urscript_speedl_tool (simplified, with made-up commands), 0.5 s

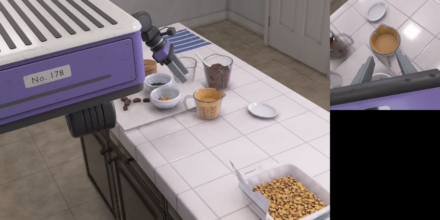R 18 821 1613, 57 82 -5, -10 0 -100, 54. Camera 996, -3 51 86, 100 7 0

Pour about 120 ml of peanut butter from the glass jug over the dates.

speedl(in_tool([-0.056, 0.001, 0.116, -0.02, -0.12, 0.03]), a=5)
rq_move(139)
